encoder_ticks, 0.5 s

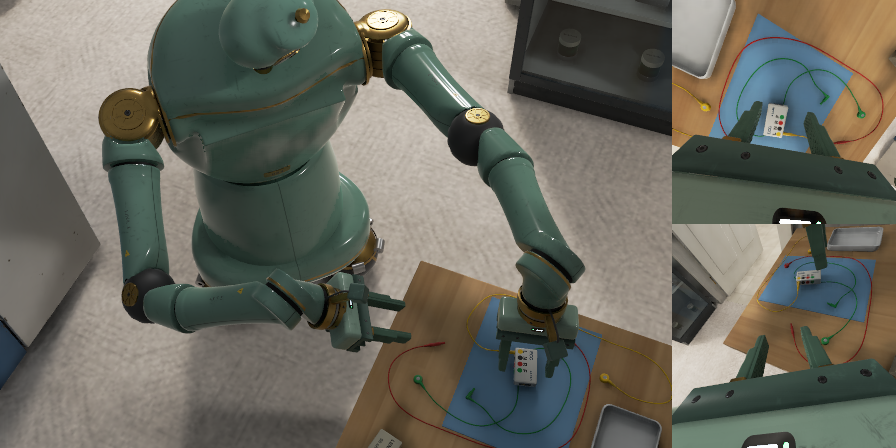R joints 96 16 -49 87 -122 80 -42, 692 57 82, 19 80 -57, 97 -24 -1, 46. L joints 128 11 -87 23 -118 104 130, 831 210 71, 22 -15 -96, -51 -86 2, 60. Torso joints 24. Camera 1251 -181 1250, -55 15 -82, 35 93 -6
3143,2226,1487,3033,658,2958,1569,46,3506,2175,1063,2313,708,3227,3525,60,24

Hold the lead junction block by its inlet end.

3184,2132,1430,2885,640,2947,1537,46,3492,2171,1067,2307,710,3209,3529,60,24
